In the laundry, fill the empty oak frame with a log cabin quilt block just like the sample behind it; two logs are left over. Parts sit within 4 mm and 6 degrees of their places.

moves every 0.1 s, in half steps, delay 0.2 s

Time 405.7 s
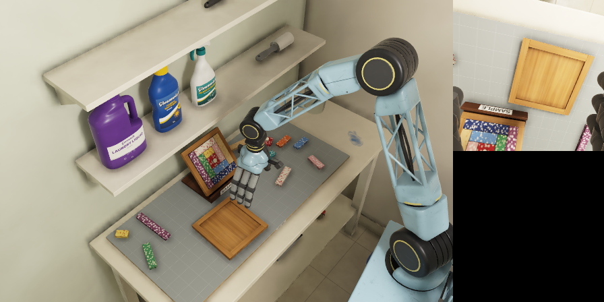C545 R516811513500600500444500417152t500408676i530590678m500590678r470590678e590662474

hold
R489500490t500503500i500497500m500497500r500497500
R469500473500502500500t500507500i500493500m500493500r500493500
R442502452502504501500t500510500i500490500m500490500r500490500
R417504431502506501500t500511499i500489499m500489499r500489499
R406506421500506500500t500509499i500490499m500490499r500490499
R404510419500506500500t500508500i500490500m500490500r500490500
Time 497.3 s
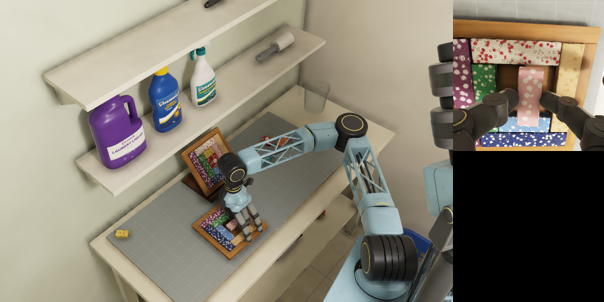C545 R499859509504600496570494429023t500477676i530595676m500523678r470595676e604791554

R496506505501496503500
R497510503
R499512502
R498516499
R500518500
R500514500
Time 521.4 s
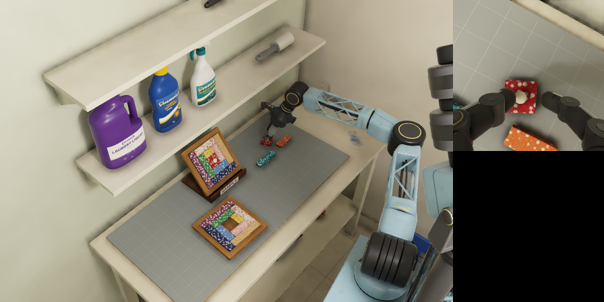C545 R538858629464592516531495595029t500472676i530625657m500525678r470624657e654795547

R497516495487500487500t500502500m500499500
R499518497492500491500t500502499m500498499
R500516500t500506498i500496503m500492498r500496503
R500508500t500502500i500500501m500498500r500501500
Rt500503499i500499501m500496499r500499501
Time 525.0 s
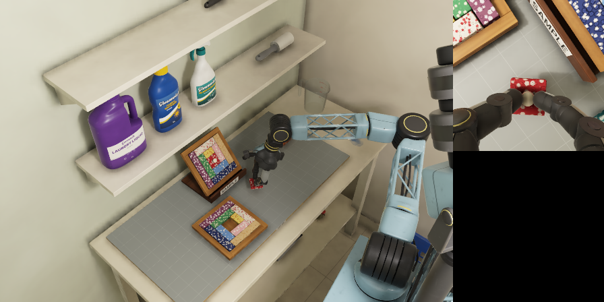C545 R520853552471596496481499598011t500481676i530612667m500515678r470611667e656785545

R436500398498460499500e423508524
R436500398498460499500e419508522
R436504400499460502500e410510519
R436508404499462502500e408512517
R449512425500468500500e420512512
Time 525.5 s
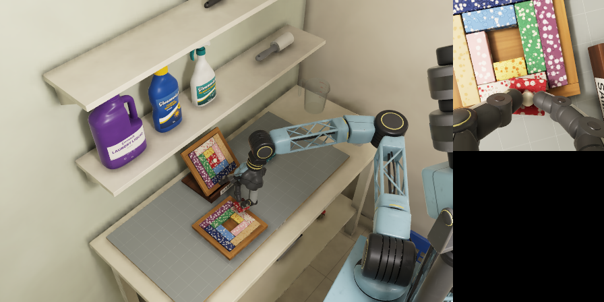C545 R503853524475596486447498585011t500481676i530612667m500515678r470611667e638786551

R466512449500478500500e443512507
R483506476e476504503
Re496502501
hold
R500498500
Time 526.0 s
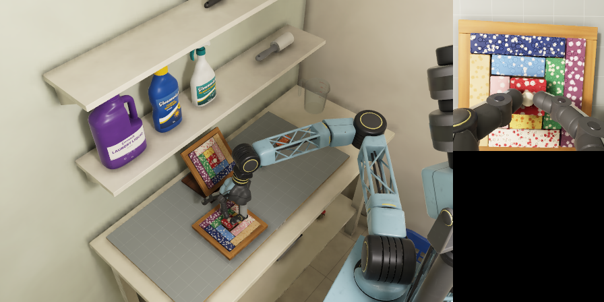C545 R494855509478596481430498572011t500481676i530612667m500515678r470611667e620788554

R500502500498498499500
R500510500494498498500
R499520502491498495500
R500522500493498496500
R500518500
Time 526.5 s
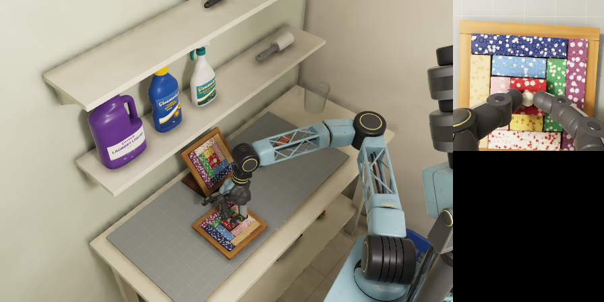C545 R494857509480595478430502571011t500481676i530612667m500515678r470611667e620790554

R500512500
R500508500
R500504500
hold
hold
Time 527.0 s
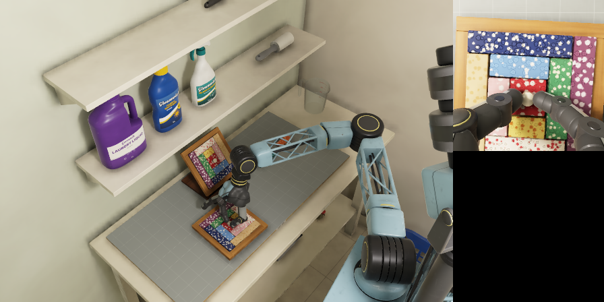C545 R493861509481595476429503571011t500481676i530612667m500515678r470611667e619792554

Rt500504499m500495498
R500500500t500501500m500498500
Rt500499500m500501500
hold
R500500500t500499500m500501500e502506501
R500496500t500501500m500499500e502504501
R500482500t500499500m500501500e500498500
R501466498t500495500i500501499m500505500r500501499
R507448492t500491500i500506495m500510500r500507495
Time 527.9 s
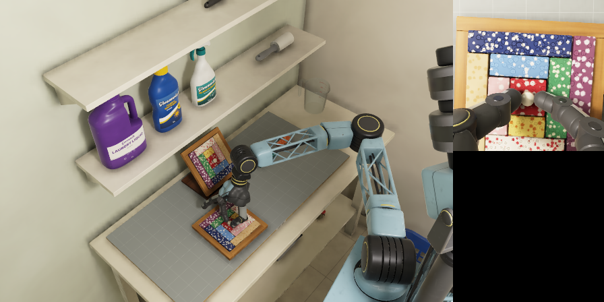C545 R494860509480595476429503571013t500480676i530612667m500516678r470611667e619792554

R516434484t500489500i500509493m500512500r500509493e510464495
R528426473t500488500i500509493m500513500r500510493e519466493
R536428465t500487500m500512500r500507495e526462491
R542436461t500490500i500505497m500510500r500505496e528464490
R539448462
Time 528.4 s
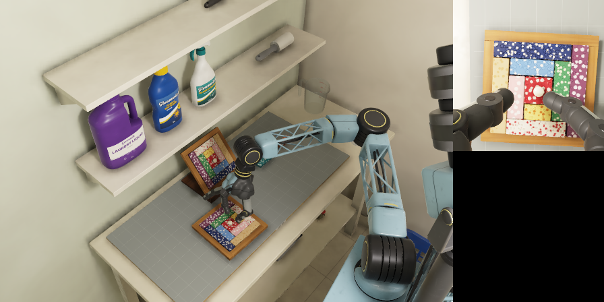C545 R498844505480595477429503571038t500468676i530621660m500530678r470621660e622785553

R531466470
R521480480
R511490491
hold
R500500500
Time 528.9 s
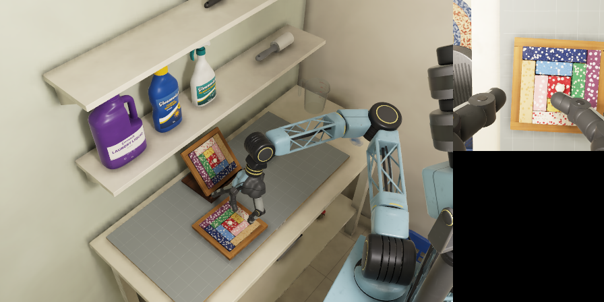C545 R506833497480595477429503571054t500460676i530624657m500538678r470624657e629776551

hold
hold
hold
hold
hold
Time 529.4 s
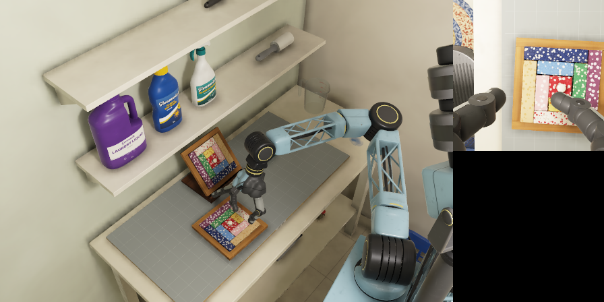C545 R506833497481595476429503571054t500460676i530624657m500538678r470624657e629776551

hold
hold
hold
hold
hold
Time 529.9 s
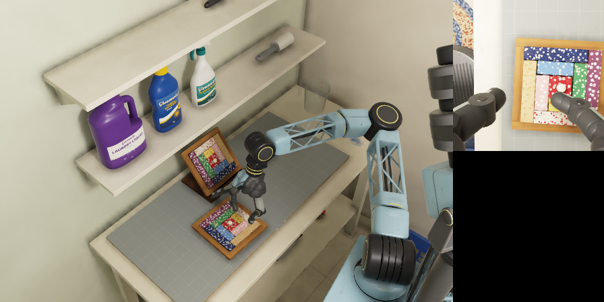C545 R506833497481595476429503571054t500460676i530624657m500538678r470624657e629776551

done
